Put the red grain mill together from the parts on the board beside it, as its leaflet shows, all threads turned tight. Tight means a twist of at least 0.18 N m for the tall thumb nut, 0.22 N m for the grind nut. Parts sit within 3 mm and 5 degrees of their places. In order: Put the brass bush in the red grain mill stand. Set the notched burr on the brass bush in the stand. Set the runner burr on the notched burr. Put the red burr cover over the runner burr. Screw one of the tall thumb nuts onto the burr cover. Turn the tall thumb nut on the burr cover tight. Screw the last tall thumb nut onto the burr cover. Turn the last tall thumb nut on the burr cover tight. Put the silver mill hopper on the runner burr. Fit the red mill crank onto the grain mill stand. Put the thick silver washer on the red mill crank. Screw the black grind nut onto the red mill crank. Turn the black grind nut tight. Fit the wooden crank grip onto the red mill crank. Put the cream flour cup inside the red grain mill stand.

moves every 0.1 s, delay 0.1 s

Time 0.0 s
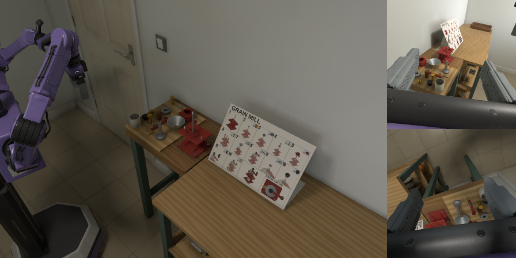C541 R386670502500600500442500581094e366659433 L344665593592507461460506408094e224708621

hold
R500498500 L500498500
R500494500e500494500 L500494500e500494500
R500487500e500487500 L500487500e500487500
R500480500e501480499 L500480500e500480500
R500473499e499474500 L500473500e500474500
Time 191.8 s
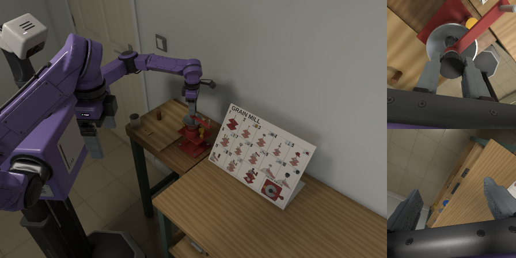C541 R445625383500600500507500600094e387614342 L498714528500600500465500406034e424671567

L500500499500574500500
L500500499500575500500
L500500499500575500500e498496501
L500500499500575500500
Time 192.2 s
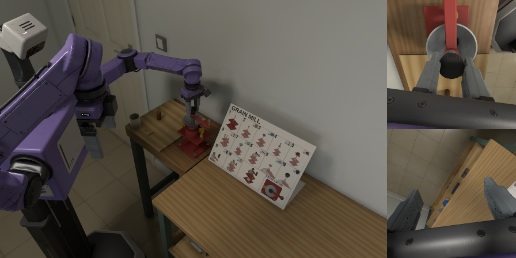C541 R445625383500600500507500600094e387614342 L498714528500600500413500451034e424669567

L500500499500574500500
L500500499500574500500
L500500499500574500500
L500500499500573500500
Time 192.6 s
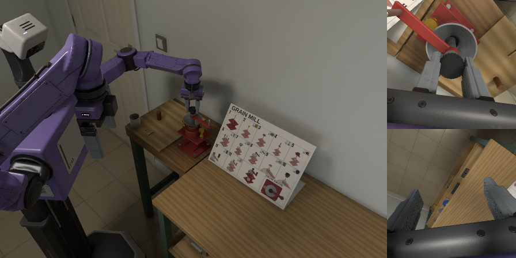C541 R445625383500600500507500600094e387614342 L498714528500600500405500530034e424667567

L500500499500560500500e500498500
L500500499500542500500
L500500499500527500500
L500500499500518500500
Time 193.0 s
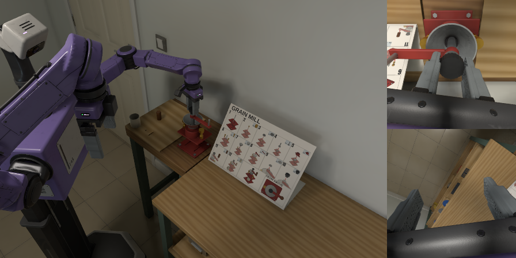C541 R445625383500600500507500600094e387614342 L498714528500600500449500586034e424666567

L500500499500515500500
L500500499500514500500
L500500499500514500500
L500500499500514500500
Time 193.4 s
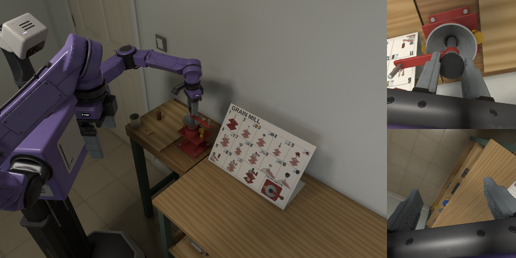C541 R445625383500600500507500600094e387614342 L498714528500600500463500593034e424665567

L500500498500515500500
L500501497500515500500e499479497
L500500499500512500500e497468496
hold
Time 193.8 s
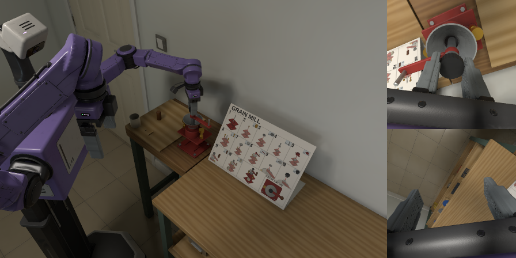C541 R445624383500600500507500600094e387614342 L498714528500600499480501598034e423661566

L499500500
hold
hold
hold
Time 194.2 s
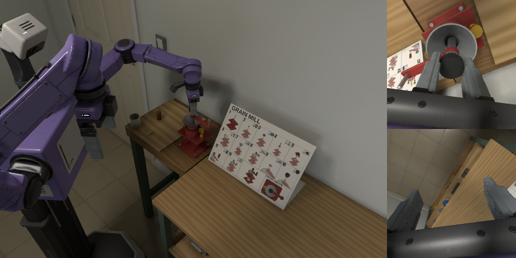C541 R446625382500600500507500600094e387614342 L498714528500600500485501599034e423657566

L500500499500500500510
L500500499500500500509
hold
hold
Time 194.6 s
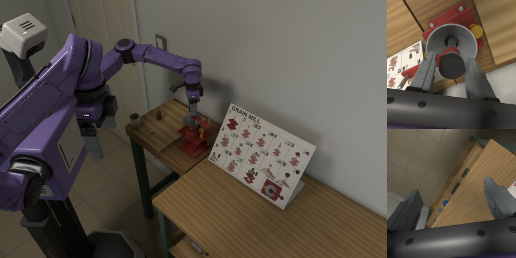C541 R445625382500600500507500600094e387614342 L497714527500600500485501599043e423657566

L500500501500497500500
L500500501500480500500
L500500500500458500500
L500500500500439500500
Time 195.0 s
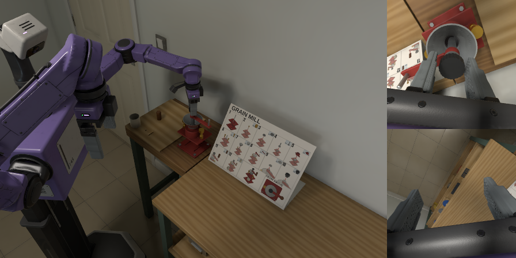C541 R445625382500600500507500600094e387614342 L498714528500600500480501598043e423657566

L500500500500430500500
L500500500500427500500
L500500500500426500500
L500500500500426500500
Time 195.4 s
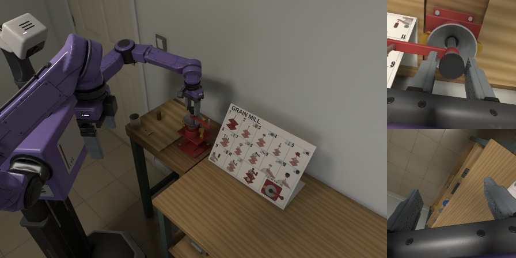C541 R445625382500600500507500600094e387614342 L498714528500600500422500563043e423658566

L500500500500426500500
L499500500500426500500
L499500500500425500500
L500500500500425500500e500506501
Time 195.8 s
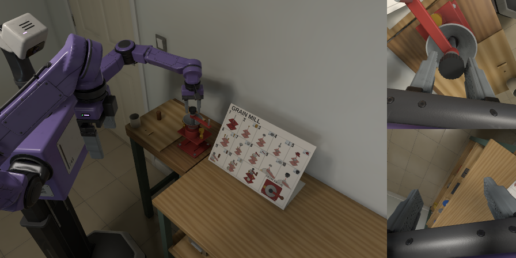C541 R445625382500600500507500600094e387614342 L498714528500600500401500487043e423659566

L500499500500425500500
L500500500500426500500
L500500500500426500500
L500500500500426500500
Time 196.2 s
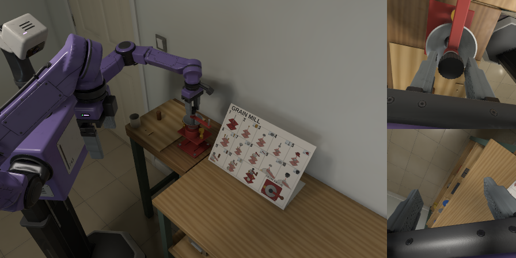C541 R445625382500600500507500600094e387614342 L498714528500600500442500418043e423660566

L500500500500426500500
L500500500500426500500e501509501
L500500500500426500500
L500500500500425500500
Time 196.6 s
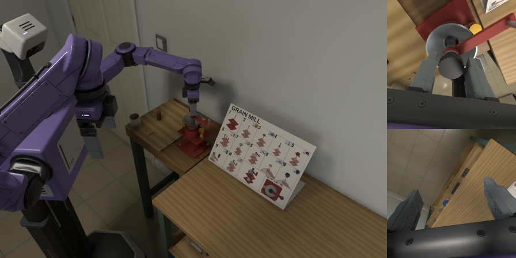C541 R445625382500600500507500600094e387614342 L498714528500600500529500404043e423663567

L500500500500425500500
L500500500500426500500
L499500499500426500500
L499500499500426500500
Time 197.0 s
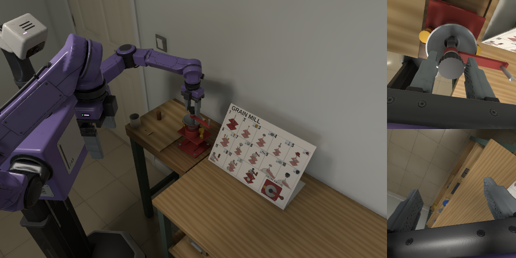C541 R445625382500600500507500600094e387614342 L498714528500600500585500447043e423664567

L500500500500426500500
L500500500500426500500
L500500500500425500500
L500500500500425500500
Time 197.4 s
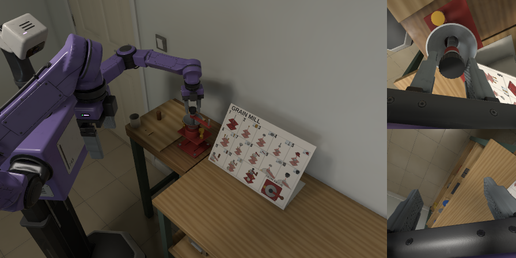C541 R445625382500600500507500600094e387614342 L498714528500600500597500524043e423665567

L500499500500425500500
L500500500500426500500e501507500
L500500500500428500500
Re499500500 L500500499500440500500e503523499
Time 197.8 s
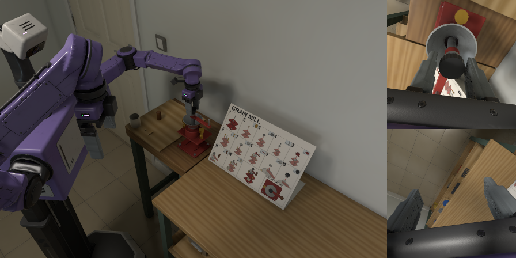C541 R445625382500600500507500600094e387614342 L498714528500600500539500592043e424667567

L500500499500455500500e505538496
L500500500499468500500e506548494
L500501501499474500500e507546491
L500500502499476500500e505542490
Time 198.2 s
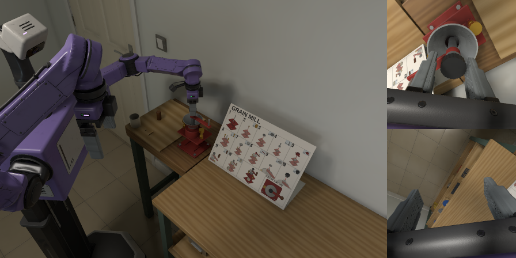C541 R445625382500600500507500600094e387614342 L498714527500600501494500600043e425676566

L499500501500477500500
L499500501500480500500
L499500500500487500500
L500500500500493500500
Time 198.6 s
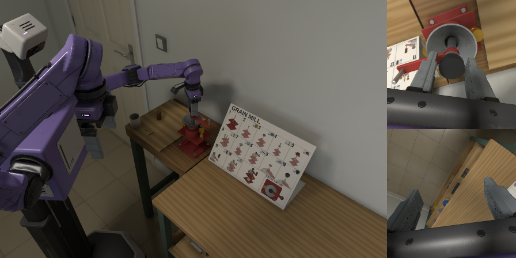C541 R445625382500600500507500600094e387614342 L497714528500600500468500595043e427687563

hold
hold
hold
L500500500500500500483
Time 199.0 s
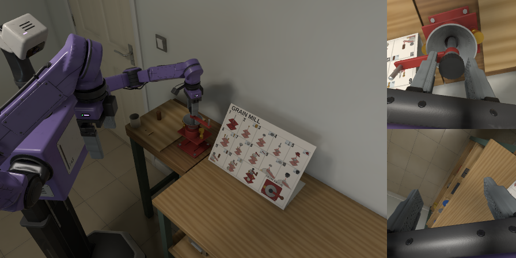C541 R445625382500600500507500600094e387614342 L498714528500600500463500593043e427689562

hold
hold
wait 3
L500500499500503500500
L500500499500520500500
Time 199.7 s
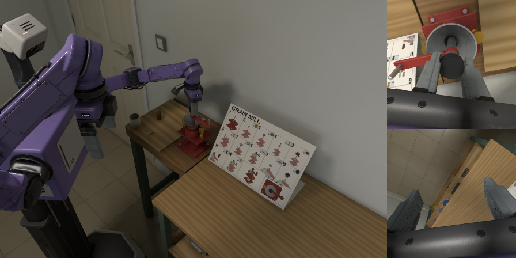C541 R445625382500600500507500600094e387614342 L498714528500600500462500593034e427689562

L500500499500542500500e497485506
L500500499500560500500
L500500499500568500500e495476509
L500500499500571500500
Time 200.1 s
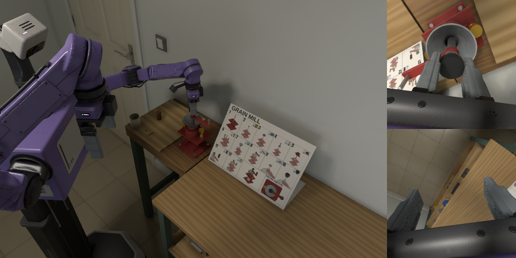C541 R445624383500600500507500600094e387614342 L498714528500600500496500600034e427686563

L500500499500572500500
L500500499500573500500
L500500499500573500500
L500500499500573500500
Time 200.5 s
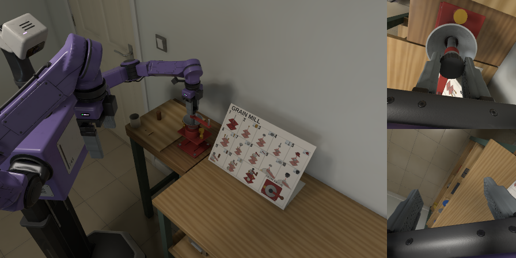C541 R445625383500600500507500600094e387614342 L498714528500600500568500574034e426680565

L500500499500572500500
L500500499500572500500
L500500499500572500500
L500500499500573499500e499494501
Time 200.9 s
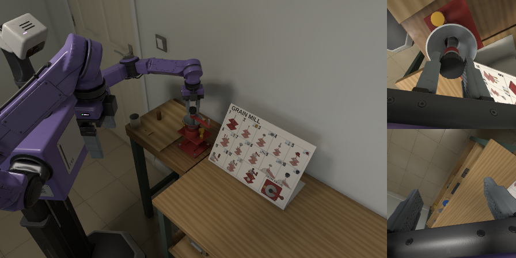C541 R445625383500600500507500600094e387614342 L498714528500600500600500503034e425677566

L500500499500573499500
L500500499500573499500
L500500499500573499500
L500500499500573499500
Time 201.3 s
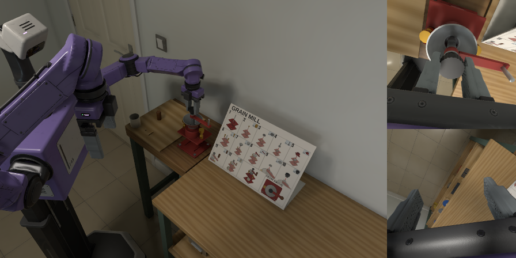C541 R445625383500600500507500600094e387614342 L498714528500600500572500431034e425674567

L500500499500573499500
L500500499500573500500e499496501
L500500499500572500500
L500500499500572500500
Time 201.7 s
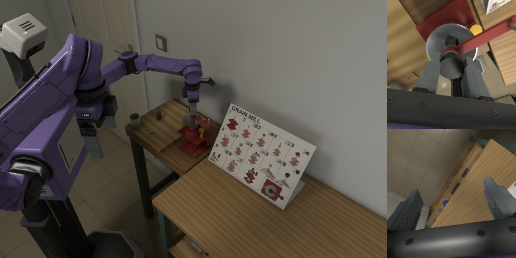C541 R445625383500600500507500600094e387614342 L498714528500600500501500400034e425672567

L500500499500572500500
L500500499500573500500
L500500499500573500500
L500500499500573500500e498496501
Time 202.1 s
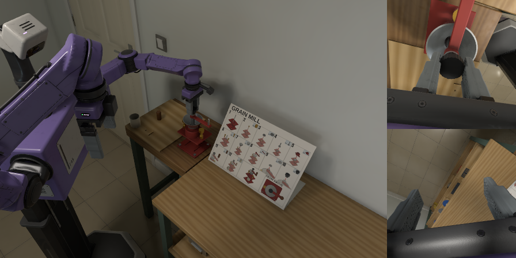C541 R445625383500600500507500600094e387614342 L498714528500600500430500429034e424670567

L500500499500573500500
L500500499500573500500
L500500499500573500500
L500500499500573500500
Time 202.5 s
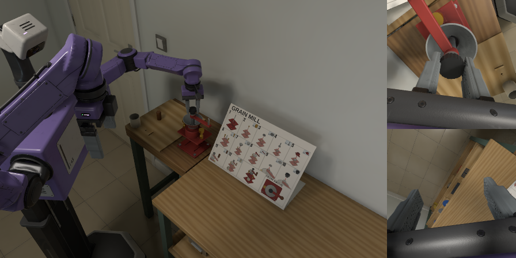C541 R445625383500600500507500600094e387614342 L498714528500600500400500501034e424668567

L500500499500573500500
L500500499500573500500e500498500
L500500499500571500500
L500500500500554500500
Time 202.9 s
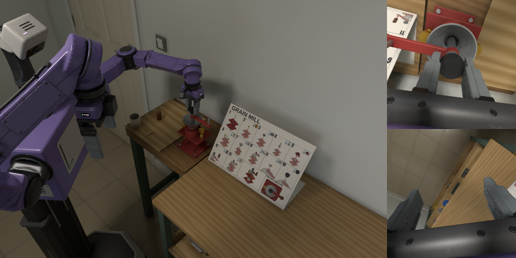C541 R445625383500600500507500600094e387614342 L498714528500600500430500571034e424666567

L500500500
hold
hold
hold
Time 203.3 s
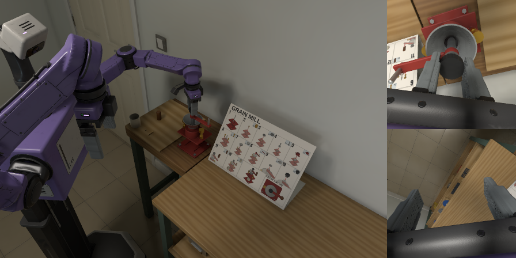C541 R445625382500600500507500600094e387614342 L497714528500600500467500594034e424666567

hold
L500500500500506500500
L500500500500510500500
L500501498500514500500e499489499
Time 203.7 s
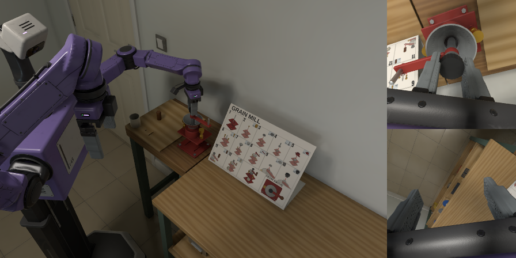C541 R445625382500600500507500600094e387614342 L497714528500600500469500595034e424666567

L500500499500515500500e497472497
L500500500500512500500e497469496
hold
hold
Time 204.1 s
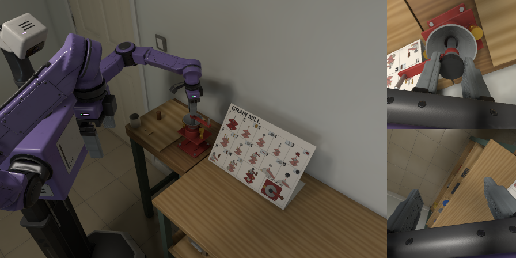C541 R445624383500600500507500600094e387614342 L497714528500600500483501598034e423658566

hold
hold
hold
L501500500500501500511
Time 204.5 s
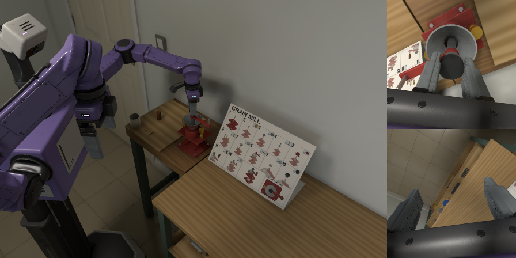C541 R445625382500600500507500600094e387614342 L497714528500600500484500599034e423657566

hold
hold
hold
L499500500500493500500
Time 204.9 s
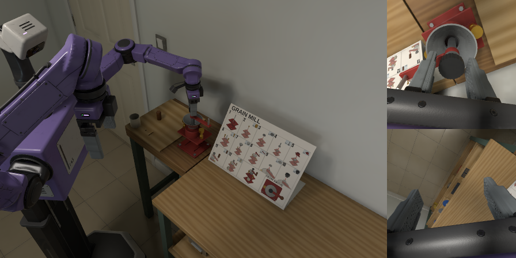C541 R445625382500600500507500600094e387614342 L498714528500600499484501599045e423657566

L499499500500473500500
L500499500500453500500
L500498500500439500500
L500498500500434500500
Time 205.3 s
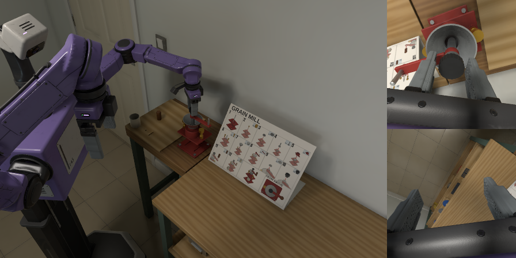C541 R445625382500600500507500600094e387614342 L497714528500600500463500593045e423658566

L500498500500432500500
L500498500500431500500
L500498500500430500500
L500498500500430500500
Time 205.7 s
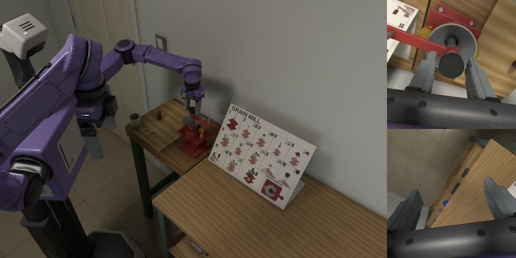C541 R445625382500600500507500600094e387614342 L497714528500600500410500545045e423658566

L500497500500431500500e501507501
L500498500500431500500
L500498500500431500500
L500498500500430500500
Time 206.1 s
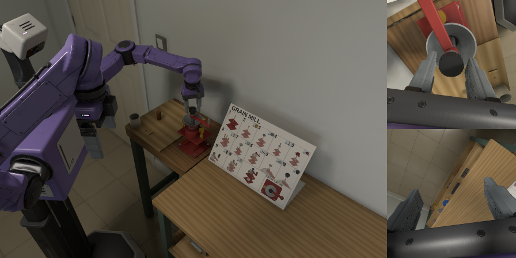C541 R445625382500600500507500600094e387614342 L498713528500600500404500471045e423660566

L500498500500430500500
L499494500500437500500
L499483500500453500500
L496476503500468499500
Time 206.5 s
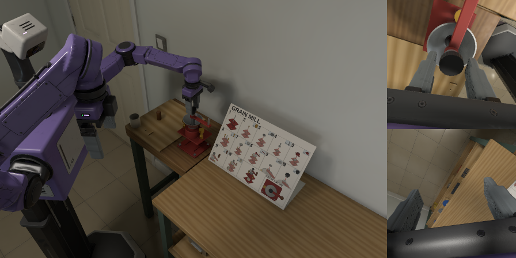C541 R445625382500600500507500600094e387614342 L498712528500600500450500413045e423661567

L488480511500476497500
L477494521501479496500
L467511531501479494500
L461524537502480494500
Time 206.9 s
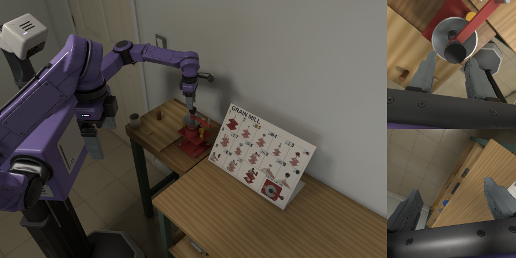C541 R446625382500600500507500600094e387614342 L495706530502600500482501402045e419660569

L459531539502480493500
L458533539502480493500
L458534539501480493500
L457534539501480493500
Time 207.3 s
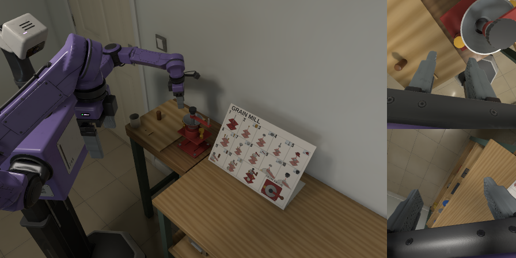C541 R445625383500600500507500600094e387614342 L481716544511599504507503400045e397671578

L457534540502480493500
L457534540502480493500
L457534540502480493500e436522493
L457534540502480493500
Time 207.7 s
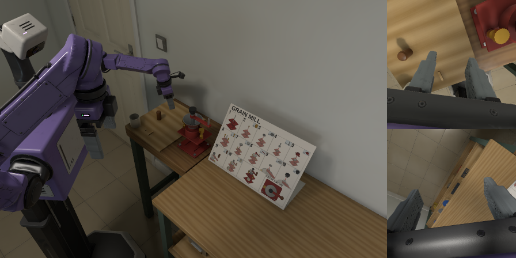C541 R445625382500600500507500600094e387614342 L467727557517598508529503404045e376680579

L457534540502480493500
L458534540502480493503
L460534540502480493500
L466533537502483494500
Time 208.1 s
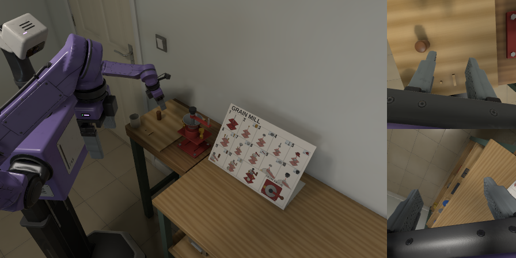C541 R445625382500600500507500600094e387614342 L456737568522597514547502412048e361685575

L479531530501487496500
L491525522
L499516512501496499500
L501508506
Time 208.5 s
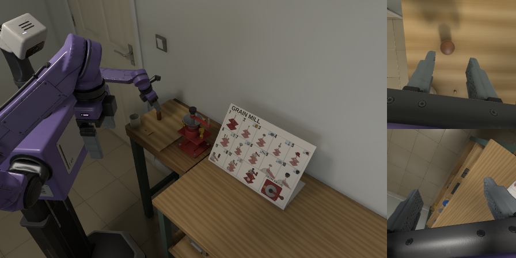C541 R445625382500600500507500600094e387614342 L447747579525595518561500421048e350689570

hold
hold
hold
L503509502500501500500
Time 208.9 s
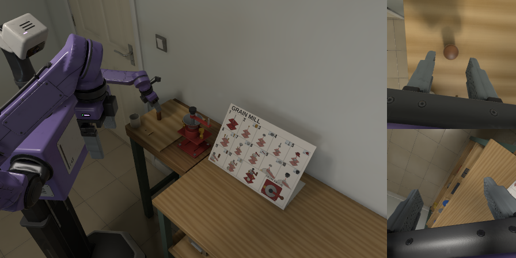C541 R445625382500600500507500600094e387614342 L448749580525595520562500421048e350689570

L506519505
L508528507
L508531508
L507527506
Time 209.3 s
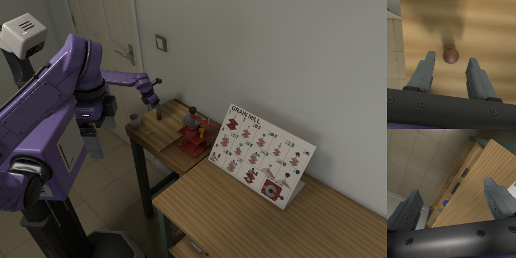C541 R445625382500600500507500600094e387614342 L449753581525595519561500421048e352690570

L505521504
L503513502
hold
hold
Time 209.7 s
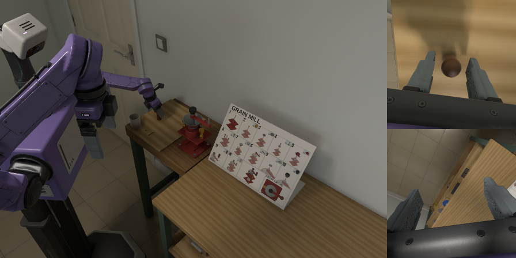C541 R445625382500600500507500600094e387614342 L451761583525595519561500421048e355692571

L500501500500501500469
L500500500
hold
hold
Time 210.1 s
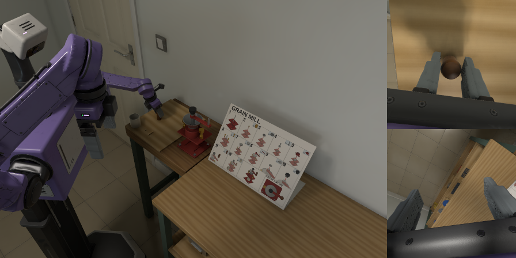C541 R445625382500600500507500600094e387614342 L451761583525595519561500421027e355692571

L500498500
L500486500
L500472500
L500457500
L500448500
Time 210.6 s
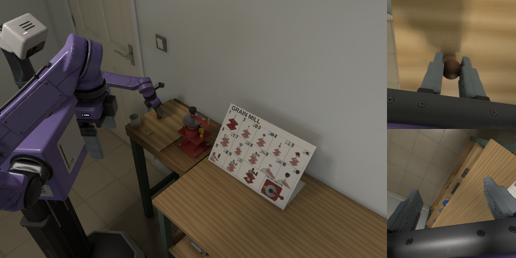C541 R445625383500600500507500600094e387614342 L451758583525595519561500420027e355691571

L500443500
L500441499
L502440498
L504440495500501500500
